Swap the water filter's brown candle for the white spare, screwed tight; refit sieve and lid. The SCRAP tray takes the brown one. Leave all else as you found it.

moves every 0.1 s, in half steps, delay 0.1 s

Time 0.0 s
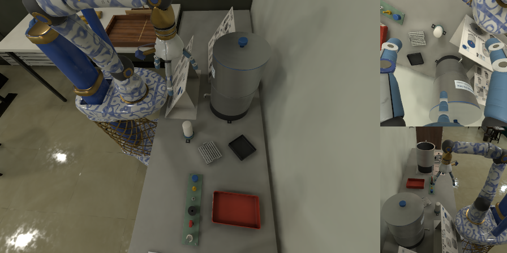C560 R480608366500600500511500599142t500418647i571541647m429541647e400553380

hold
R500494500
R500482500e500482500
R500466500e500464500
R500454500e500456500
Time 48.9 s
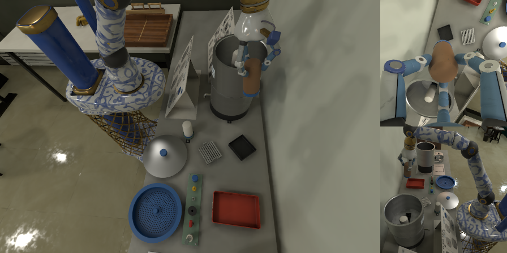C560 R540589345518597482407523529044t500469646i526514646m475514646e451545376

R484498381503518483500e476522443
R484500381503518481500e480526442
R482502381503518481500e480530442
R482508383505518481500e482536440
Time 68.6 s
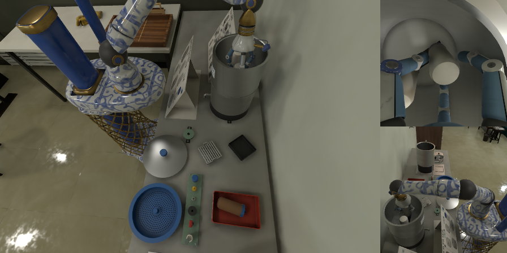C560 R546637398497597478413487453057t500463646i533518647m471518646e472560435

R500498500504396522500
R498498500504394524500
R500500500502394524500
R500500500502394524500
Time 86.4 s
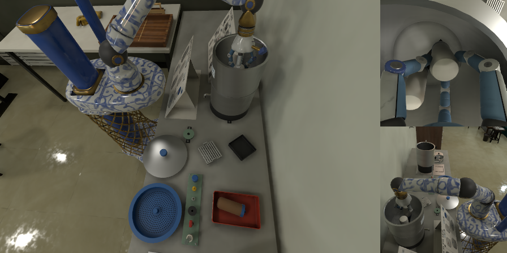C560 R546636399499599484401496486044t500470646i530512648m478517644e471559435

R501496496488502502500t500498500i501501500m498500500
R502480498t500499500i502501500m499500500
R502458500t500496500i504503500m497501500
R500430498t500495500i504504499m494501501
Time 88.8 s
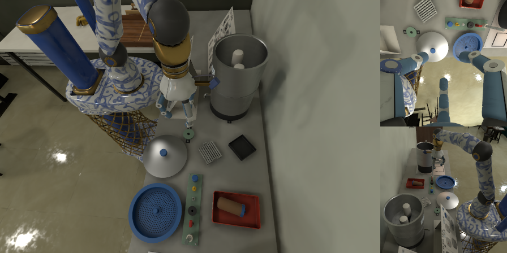C560 R485605318498599487447488416060t500462646i533519647m467519647e445536396

R424510399503466504500
R429520402503464504500
R429530402503462504500
R430544408503460504500
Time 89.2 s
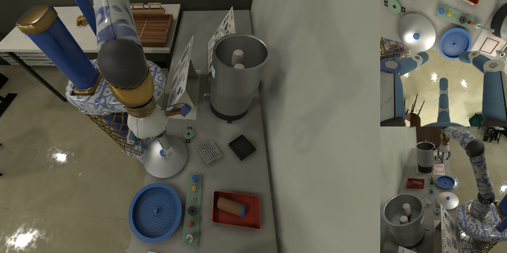C560 R469608296499599489472489405060t500462646i533519647m467519647e448540381

R432558412503456504500
R440572421503456504500
R448586430502456502500
R458598442502456502500
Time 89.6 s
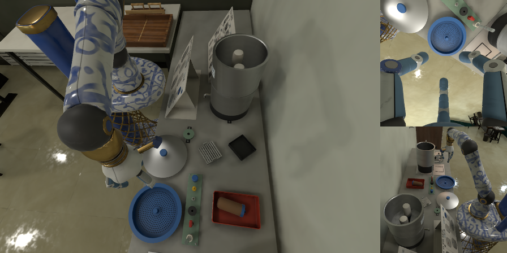C560 R454620277499600493504493400060t500462646i533519647m467519647e447549362

R465608451502458502500e496554438
R476614464502460502500
R484618474502460502500
R489620486502464502500
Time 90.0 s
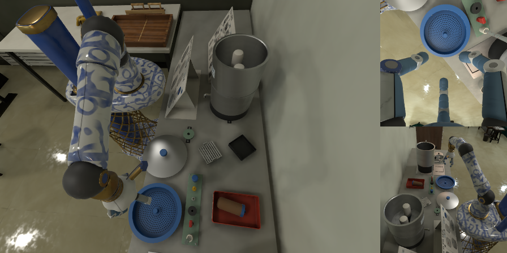C560 R446644266499600496536496407060t500462646i533519647m467519647e445562347

R494624491502466500500
R499622496502468500500
R500624500502468500500
R502614500500478500500
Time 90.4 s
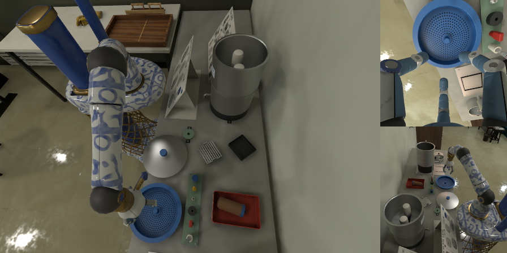C560 R444672263500600499560499420060t500462646i533519647m467519647e444574338

R502602500500490500500
R502582502
R500558500
R500532500
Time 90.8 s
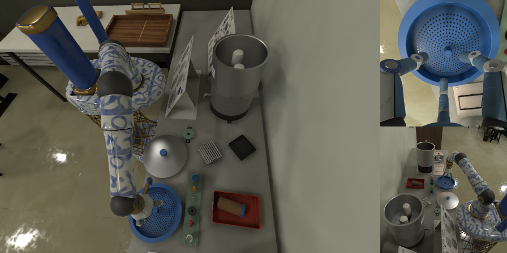C560 R444694263500600500568500427060t500462646i533519647m467519647e443587332

hold
hold
hold
hold
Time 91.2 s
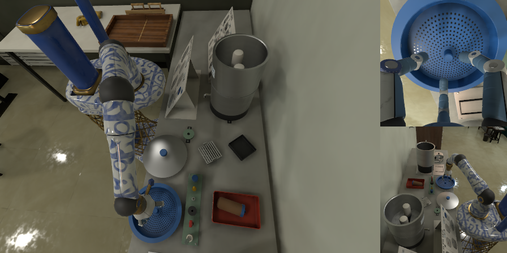C560 R444699263500600500568500427060t500462646i533519647m467519647e443590331

R503518495500498500500t500504500i496498500m504498500
R507536491500498498500t500510500i491495500m509495500
R507544491500498498500t500512500i489494500m510494500
R505544491t500512500i489494500m510494500
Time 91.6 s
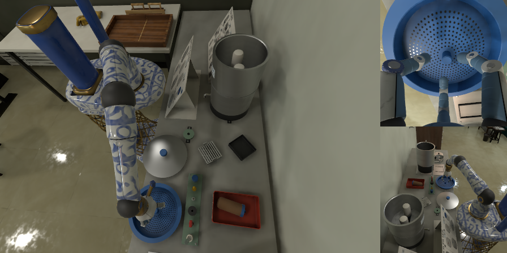C560 R445704262500600500569499427048t500469646i528516647m472516647e443594330

R503542493t500512500i489493500m510494500
R502538498t500512500i489493500m510494500
R500522500t500511500i490494500m510494500
R500506500t500505497i490495495m509495495
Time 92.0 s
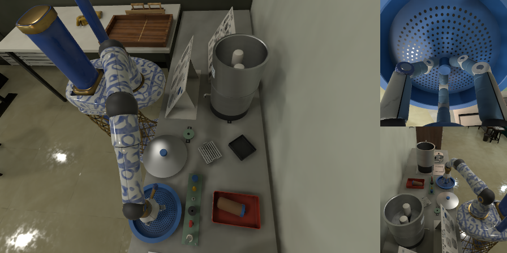C560 R445712261500600500569499428023t500482647i518510647m482511647e442603328

Rt500513491i480488485m519489486
Rt500516488i476486481m523487482
Ri477488483m522488484
R500498500t500517490i476488483m523488484
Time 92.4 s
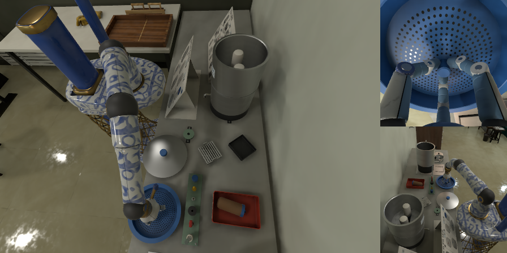C560 R445713261501600499569499428015t500485645i514507645m486507645e442603327

R500494500t500518490i476487483
R500478500e509486505
R500454500
R500428500500496500500
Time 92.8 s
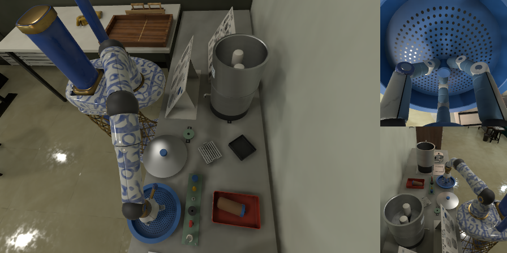C560 R446710261501600499569499428015t500485644i514507645m486507645e443602328

R498406500500494500500t500519489i474486481m525487482
R500392502500490500500t500522486i471484476m528485478
R500382502500486500500t500525484i468483473m531483474
R498378500502484502500t500526483i466482471m532482473
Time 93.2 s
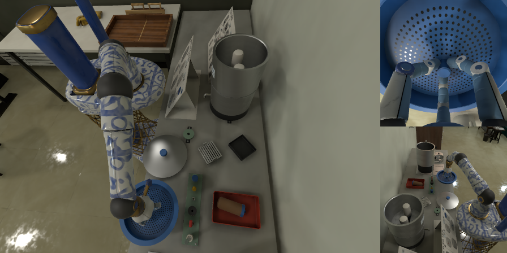C560 R445688261501600499573498432015t500485644i514507645m486507645e443587332

R498378500502484502500
R500380502500484500500
R503380506500482500500
R506378511500482500500
